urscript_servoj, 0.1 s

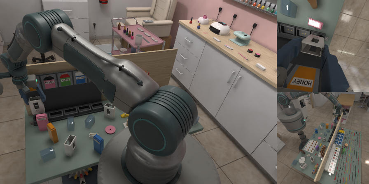R joints -6 73 59 -2 46 34, 741 68 163, 3 -2 -100, 45 89 -1, 60. Torso joints 412. Base. Camera -97 290 878, 46 -62 -63, -74 -67 12
servoj([-0.1044, 1.2753, 1.0356, -0.0368, 0.8005, 0.5958])
rq_move(85)
set_torso([0.412])
set_base([0.000, 0.000, 0.0000])

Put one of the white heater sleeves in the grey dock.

servoj([-0.1011, 1.3392, 0.9910, -0.0395, 0.7735, 0.5477])
rq_move(101)
set_base([0.000, 0.000, 0.0002])
